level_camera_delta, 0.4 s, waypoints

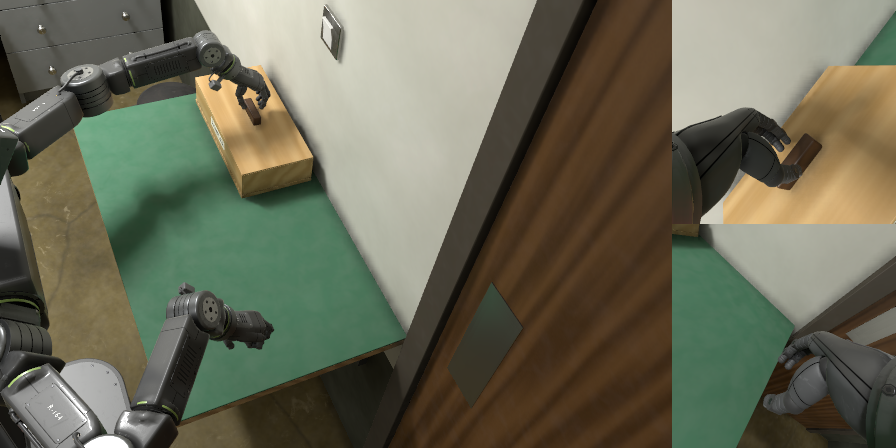R -42 1183 649, 0 100 0, 91 0 41, 45, tips 13 11 104, 20 68 105, 5 68 106, -8 34 55, -18 33 50. L -79 1207 1342, 5 100 3, -99 6 -16, 29, tips 13 -18 105, 17 -61 106, 3 -58 105, -11 -54 102, -24 -55 92. Base. Camera 1335, 9 78 62, 99 -11 0

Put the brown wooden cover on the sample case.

R500500499500500499501t500499500m500500500r500500500l500500499 L440450470500500500522t500510500i500491500m500487500r500483500l501484500
